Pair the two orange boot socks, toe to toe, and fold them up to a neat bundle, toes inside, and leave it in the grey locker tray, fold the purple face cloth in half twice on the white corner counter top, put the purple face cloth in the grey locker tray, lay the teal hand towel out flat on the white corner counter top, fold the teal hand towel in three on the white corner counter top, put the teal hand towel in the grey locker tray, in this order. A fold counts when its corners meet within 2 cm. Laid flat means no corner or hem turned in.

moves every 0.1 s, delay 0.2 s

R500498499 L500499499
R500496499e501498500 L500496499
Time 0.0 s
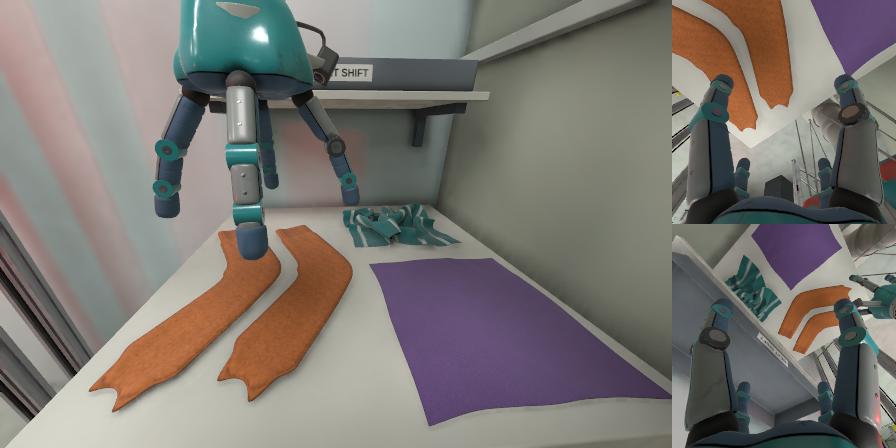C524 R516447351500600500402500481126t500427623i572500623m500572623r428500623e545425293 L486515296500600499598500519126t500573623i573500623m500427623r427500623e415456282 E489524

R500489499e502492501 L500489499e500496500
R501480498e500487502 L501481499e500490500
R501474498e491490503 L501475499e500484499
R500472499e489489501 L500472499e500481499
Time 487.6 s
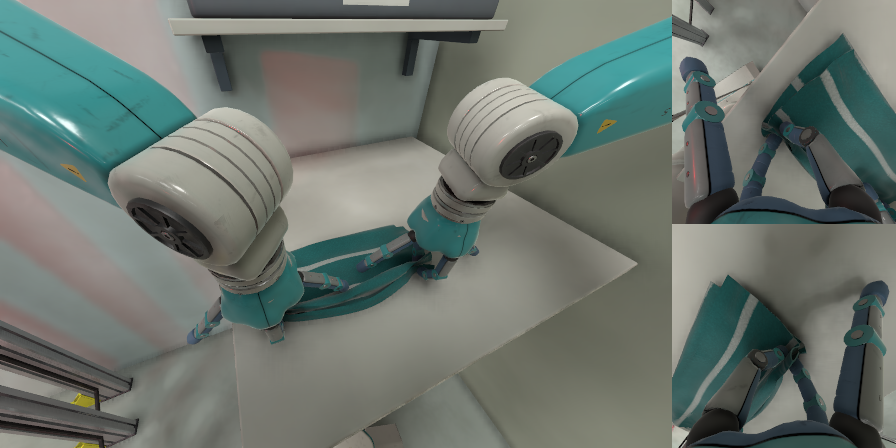C542 R533571306494599513519514403002t500497623i593500612m500513623r404500609e602489298 L480572286494599513465486592001t500503624i592500612m500489623r405500609e420486290 E494542

Ri494500504r505500504 Li495500504m500538468r505500504
Ri494500504r505500504 Li496500503r506500504
R501500501i494500504r506500504e498496502 L499500501r506500504
R500490502i494500503r506500504e499491503 L498490503r506500504
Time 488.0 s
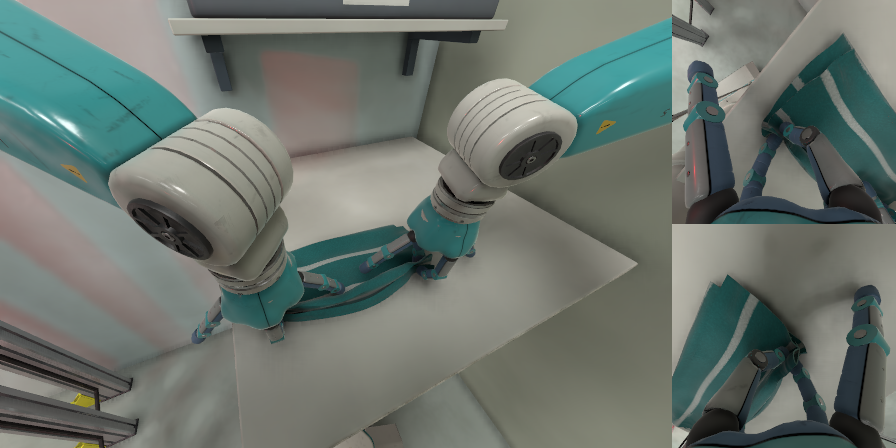C542 R533571306494599513519514403000t500498623i587500616m500512623r410500614e602489298 L480572286494599513465486592000t500503624i588500616m500489623r410500614e420486290 E494542

R499478504500501500500i496500502r506500503 L498478505r506500503
R498471505i496500502r505500503 L499470505500501500500r506500503e496476504
R498471504500501500500i496500502r504500502 L499471504r506500503
R498482502i496500502r505500502 L499482502
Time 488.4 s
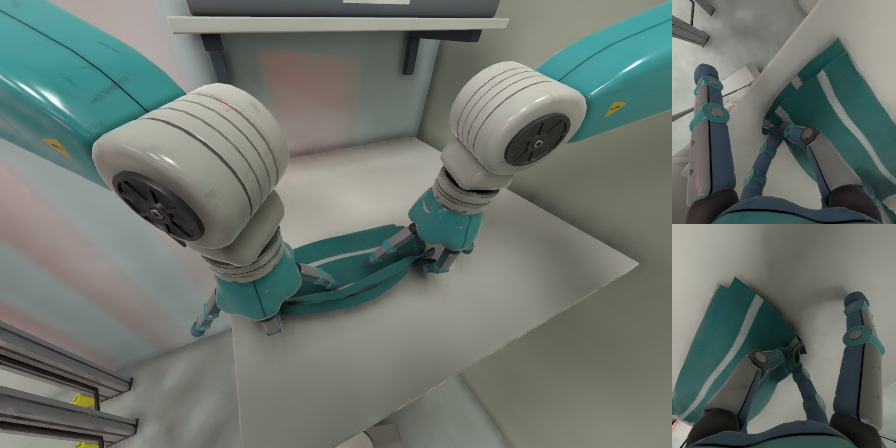C543 R533567307494599513519514403000t500498623i580500620m500512623r417500618e603485298 L480567287494599513465486592000t500503624i585500617m500490623r417500618e419483290 E494542

R499493501r503500502 Lr504500502
Ri498500501r503500501 L500498499
hold
hold
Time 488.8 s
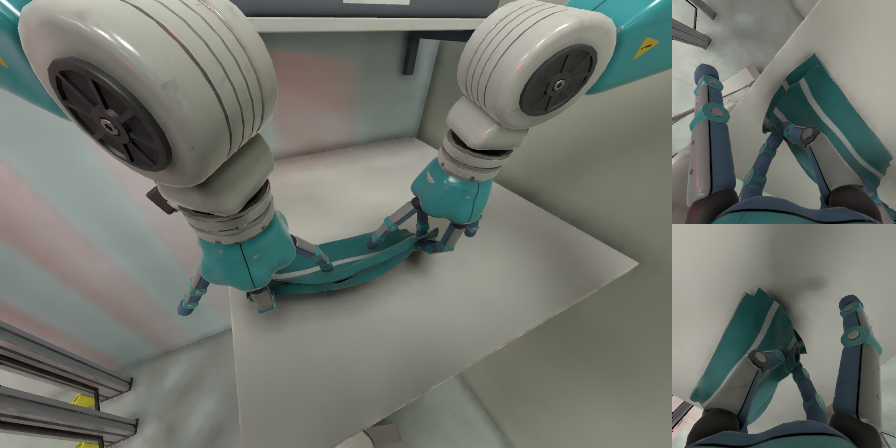C542 R532559308495599513518514403000t500498623i577500621m500512623r422500621e603481299 L479560288494599513465486593000t500503624i585500617m500490623r423500621e418476291 E494542

Rr501500500
hold
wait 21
R497477509502499501500 L497477507502500501500
R494455518503499501500 L494455515504499501500
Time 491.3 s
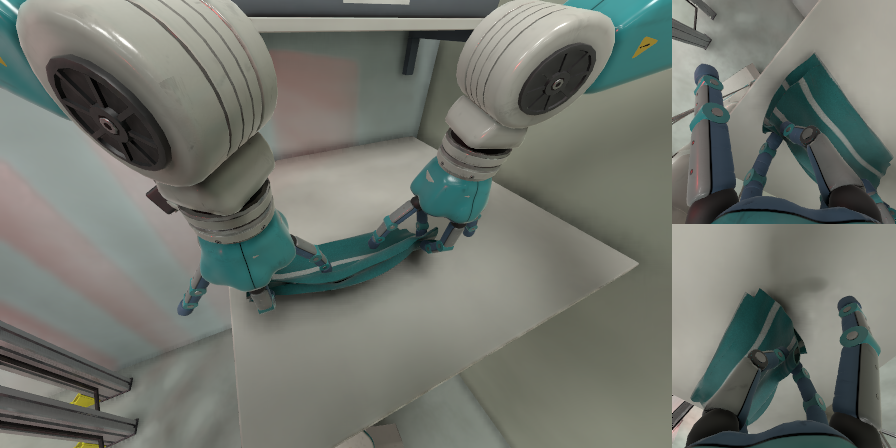C542 R532559308495599513518514403000t500498623i576500622m500512623r425500622e603480299 L480560288494599513465486593000t500503624i585500617m500490623r425500622e418476291 E494542

R493445520504499501500e501466503 L494445518505499502500
R494446517505499502500e501466501 L495446516505499502500
R497445515506500503500 L498445515506499503500
R499444514507500503500 L499444514507500503500
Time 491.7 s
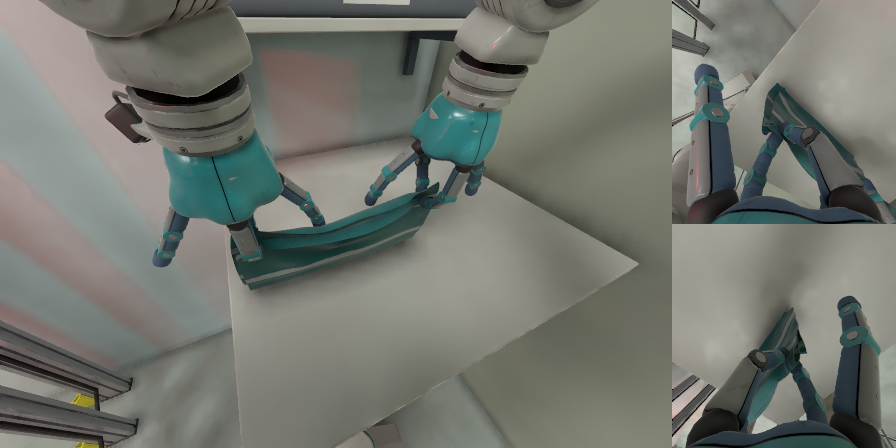C542 R530542316493598518519519404000t500498623i576500622m500511622r425500622e603472300 L477542294492598518465480592000t500503624i585500617m500490623r425500622e415466291 E494542

R500443513507500503500 L500444513507500503500e501459493
R500443513507500503500t500526478 L500444513507500503500e502462492
R500444515507500503500 L500444515507500504500e502465491
R500445517507500503500 L500445516507499503500e502469490
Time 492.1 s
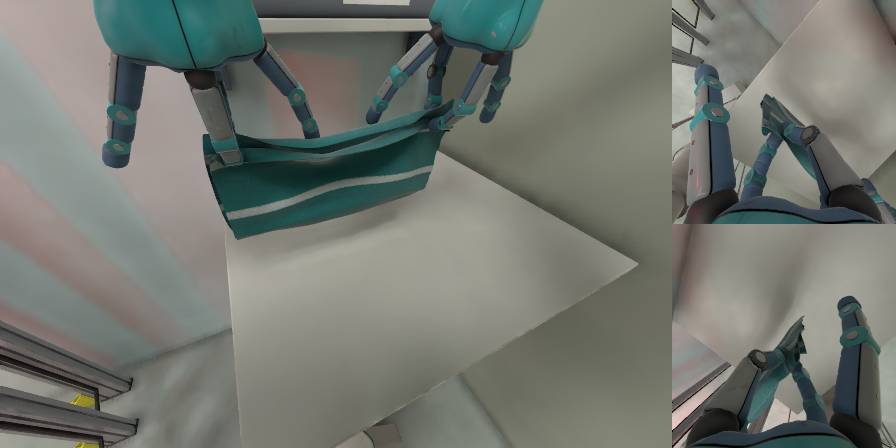C542 R529518322488595527518529406000t500498623i576500622m500511622r425500622e606458298 L477519301488595528465470589000t500504624i585500617m500490623r425500622e414449289 E494542

R500446518507500503500 L500446517507499503500e502470489
R500446518507499503500 L500445517507499503500
R500445519508499503500 L500445518508500503500
R500446520508500502500 L500446518508500503500
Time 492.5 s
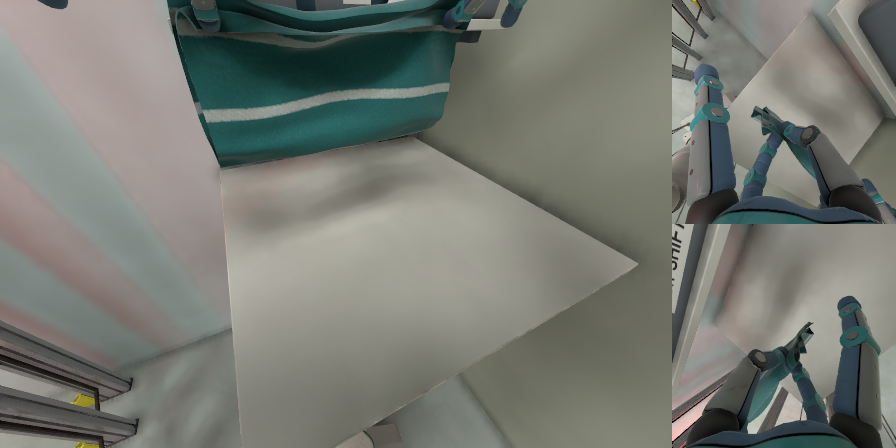C542 R529495330484591537517540410000t500498623i576500622m500511622r425500622e608447295 L477496309484591538467459585000t500503624i585500617m500490623r425500622e414435285 E494542

R498447522508500503500 L498447520508499503500
R497449524508499503500e492482497 L497449523508499504500
R495452527510499504500 L496452527510499506500
R493455531513499505500 L494454530512498509500
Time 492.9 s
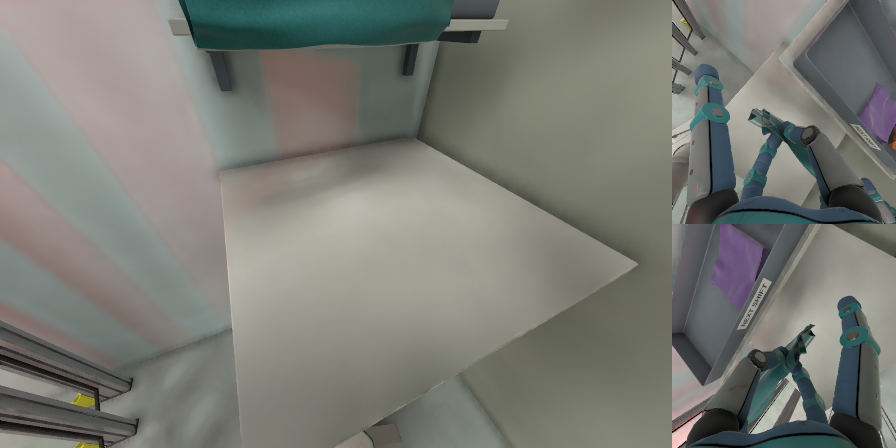C542 R528473340480586547516551415000t500498623i576500622m500511622r425500622e608440293 L476473318480586547468448579000t500503624i585500617m500490623r425500622e416424280 E494542

R491459536515500505500 L491459534513497510500
R489465540515500505500 L489465538513498510500
R484477545513499505500m500466471 L485477544512499508500
R481490550510500504500 L481489549509499506500m500536468
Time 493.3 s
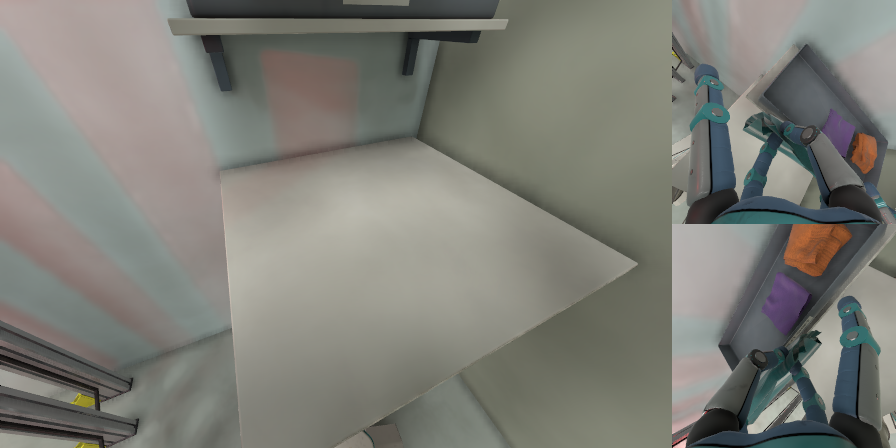C542 R525454355474574562512566426000t500498623i576500622m500510622r425500622e603435293 L473454332468573560473432569000t500504624i585500617m500491623r425500622e421418277 E494542

R480499553508500503500 L479499552507499505500
R480503552508500503500 L478502552507500505500
R480504551508500503500 L479503550508500505500
R481506549508500503500 L480504548508500505500
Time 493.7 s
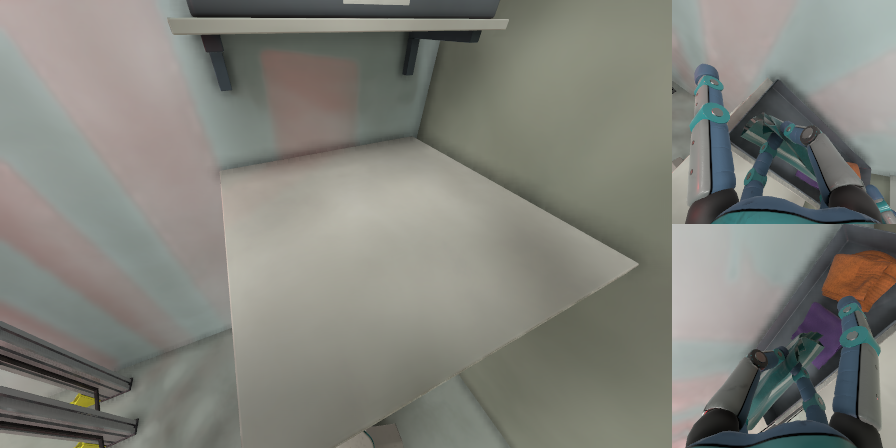C543 R516450377469563571509576436000t500498623i576500622m500510622r425500622e592437298 L465450354461562568479422559000t500504624i585500617m500491623r425500622e424420278 E494542

R483510542507500503500 L482510542506500505500
R486515534506501502500 L485515535505499504500
R490518528505501502500 L488517528505499503500
R492518522504500502500 L490518521504500503500
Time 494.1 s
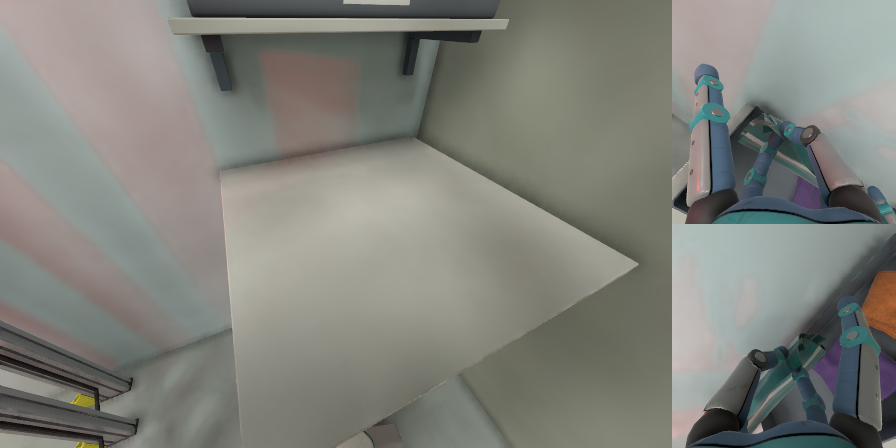C543 R508454397466554577506583444000t500498623i576500622m500510622r425500622e575443304 L457454374457553573485416552000t500504624i585500617m500491623r425500622e428427283 E494542

R495511512 L494512512
hold
hold
hold
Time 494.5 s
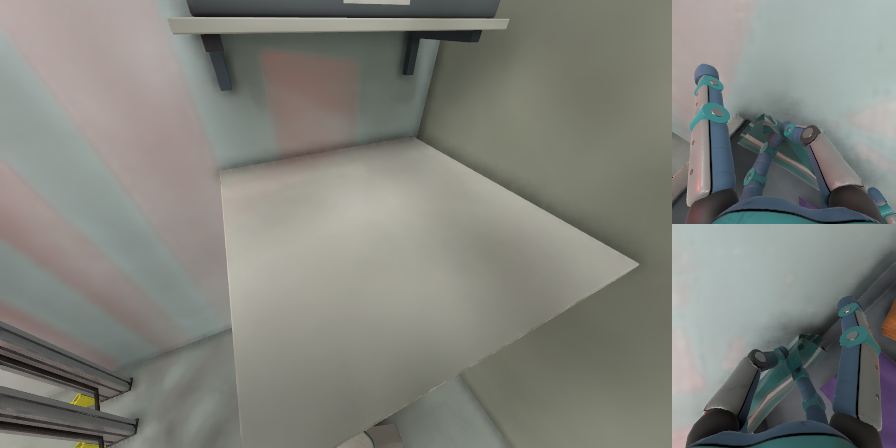C543 R504460405466550579504585448000t500498623i576500622m500510622r425500622e565449305 L453460382455548575487413548000t500504624i585500617m500491622r425500622e430434286 E494542

hold
hold
hold
R501498499
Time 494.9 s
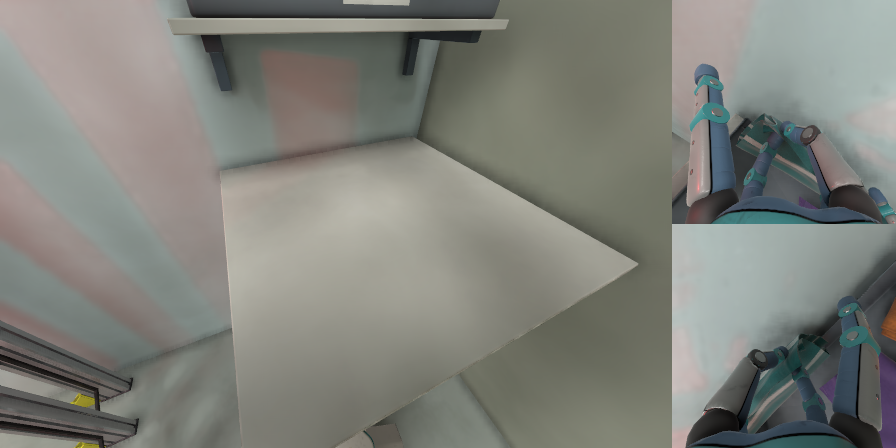C542 R505460405466550579504585448000t500498623i576500622m500510622r425500622e565449305 L453460382455548575487413548000t500504624i585500617m500491622r425500622e430434287 E494542

hold
hold
hold
hold
